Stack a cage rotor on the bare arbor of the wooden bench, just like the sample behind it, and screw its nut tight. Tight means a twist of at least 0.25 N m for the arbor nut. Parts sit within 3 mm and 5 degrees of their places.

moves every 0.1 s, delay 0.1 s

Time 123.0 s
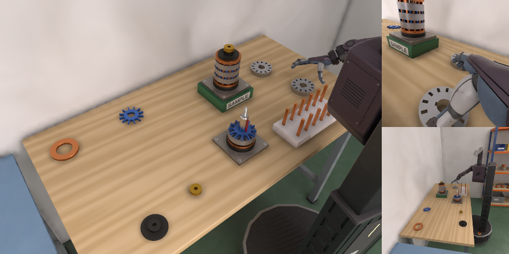C546 R620706525456580459421487560081t512469589i518610589m503611591r490611588l474605571e702643492

R499524499
R499522499
R499519499e495519495
R499515499
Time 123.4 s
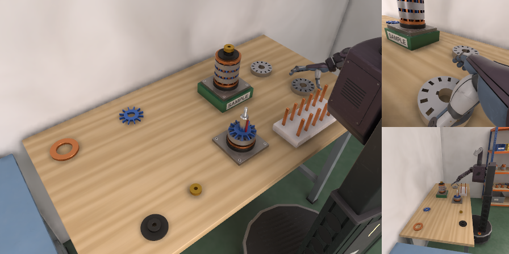C546 R620715525456580459421487560081t512469589i518610589m503611591r490611588l474605571e699649492

R500511499
R500505499
hold
hold
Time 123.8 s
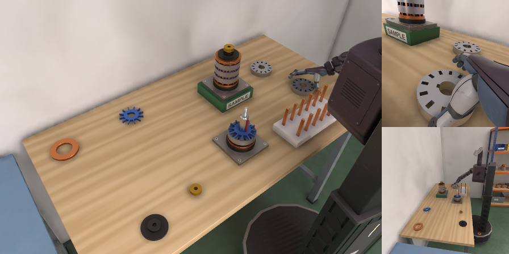C546 R620719525456580459421487560081t512469589i518610589m503611591r490611588l474605571e698653491

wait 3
R499499500
hold
R499499500
hold
hold
Rt501504504i499495504m500495504r500495504l502495505
hold
Ri500496504m500495504r500495504l501495505
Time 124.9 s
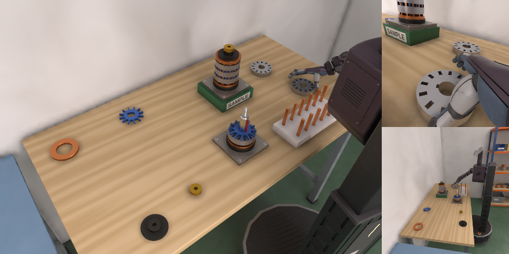C546 R620719525456580459421487560081t512469590i518609590m503610592r490610588l475603572e698653491

Rt500502502i500496504m500495504r500495504l500495505
Rt500502502i500495504m500495504r500495504l500495504
Rt500502502i500493505m500495504r500495504l500495504
Rt500504502i500493504m500495503r500495504l500496503
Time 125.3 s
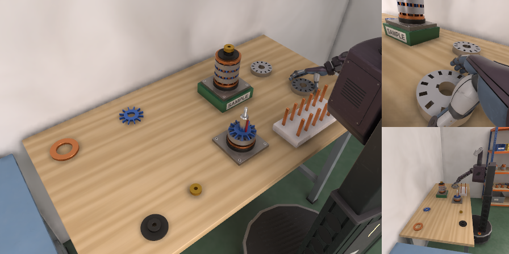C546 R620719525456580459421487560081t513474594i518603596m503603597r490603594l476595581e698653491

Rt500504503i500494504m500495504r500494504l500496503
Rt500505503i500494503m500495503r500494504l500494504
Rt500505503i500495503m500495503r500493503
Rt500505502i500495503m500498500r500494503l500496502
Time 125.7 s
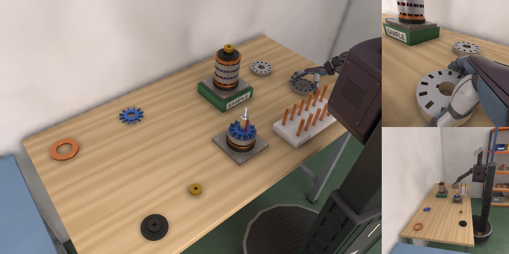C546 R620719525456580459421487560081t513478597i518595601m503597602r490597599l476589585e698653491

Rt500505503i500496503r500494502l500501500
Rt500504502i500499500r499500500
Rt500504502r500501500l500503498
Rt500506502i500495502r500499500
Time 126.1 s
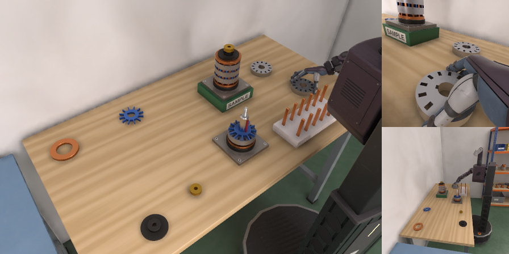C546 R620718526456580459421487560081t513484600i518592603m503596602r489593601l476587586e698653491

Rt500520504i499486504m500494501r501495501
Rt500533503i499479505m500489502r501492502
Rt500538502i498477504m500487502
Ri498479504m501485503r501491502
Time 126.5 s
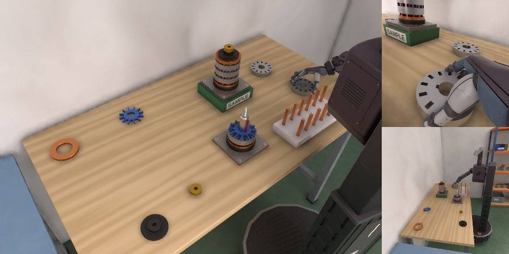C546 R620718525456580459421487560081t513490602i519587605m503596601r489593600l476589585e698653491

Rt500536501m501484503
Ri497482503
hold
Ri496486502m502483503r502490503
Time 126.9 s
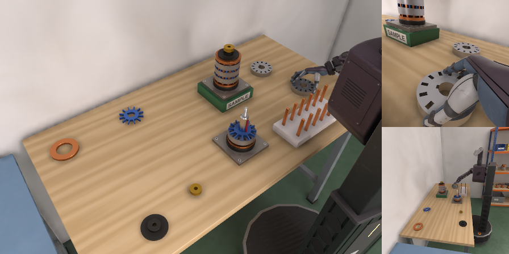C546 R620718525455580460421486560081t514491603i520582606m502596602r489593600l476589585e698654490

hold
hold
Rt499534500i500502499m503481502r503487503
Ri502511496
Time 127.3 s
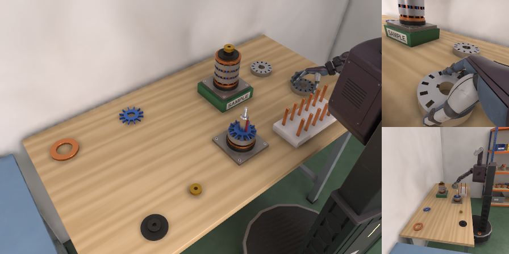C546 R620718525455580460421486560081t514492604i520581607m502598602r488595600l476589585e699654490

Rt498533500m502479502
Rt495531500i502510497m502477503r503484504
Ri502510496
Rt494530500i502510495l501500500
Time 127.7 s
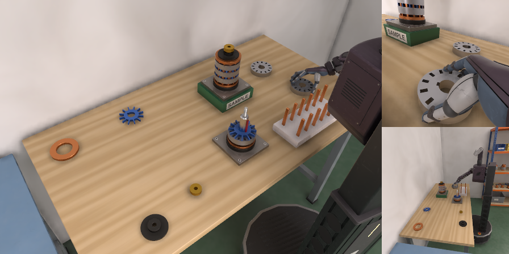C546 R620718525455580459421486560081t517494604i522589604m503600601r489597599l476590584e698654490

Rt493530500i501512493r502483505
Ri501511493
Rl500499501
hold
